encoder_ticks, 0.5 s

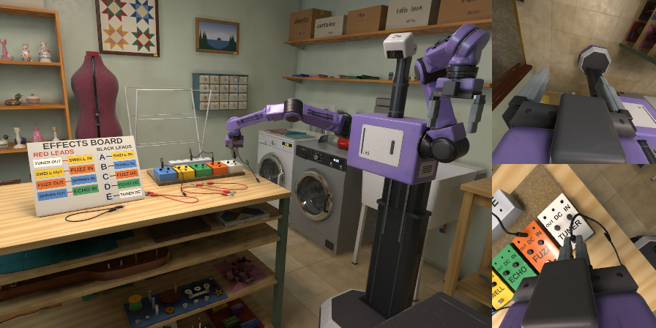R joints 109 12 -61 66 47 -66 86, 432 -700 985, -26 -41 -88, -85 52 1, 11. L joints 170 -20 -47 93 59 -116 -6, 383 394 1304, 0 0 -100, 0 -100 0, 94. Torso joints 773. Base. Camera 1305 856 1413, -50 -82 -26, -86 51 3
3293,2181,1355,2801,2581,1299,3023,11,3980,1823,1517,3106,2724,734,1977,94,773,0,0,2048

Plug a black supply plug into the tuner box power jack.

3164,2284,1312,2603,2530,1294,3091,0,3979,1823,1516,3106,2724,734,1976,94,773,0,0,2048
